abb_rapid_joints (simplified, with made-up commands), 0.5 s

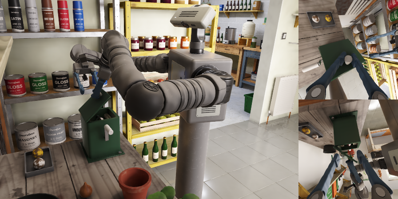R joints 74 49 -60 96 -79 95 93, 494 -105 1125, -21 80 -56, -97 -26 0, 60. L joints 95 39 -70 123 -120 96 49, 466 28 1146, 31 -42 -85, -20 -91 37, 15. Camera 450 990 1452, -20 -92 -33, -98 21 2
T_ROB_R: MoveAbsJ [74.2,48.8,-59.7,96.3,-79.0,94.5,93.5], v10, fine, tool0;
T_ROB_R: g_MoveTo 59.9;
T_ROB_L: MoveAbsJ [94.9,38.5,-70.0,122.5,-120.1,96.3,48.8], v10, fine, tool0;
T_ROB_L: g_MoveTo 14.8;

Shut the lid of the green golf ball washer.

T_ROB_R: MoveAbsJ [74.2,48.8,-59.7,96.3,-79.1,94.5,93.6], v10, fine, tool0;
T_ROB_L: MoveAbsJ [101.6,31.2,-84.8,138.3,-142.4,103.5,57.9], v150, fine, tool0;
T_ROB_L: g_MoveTo 0.2;
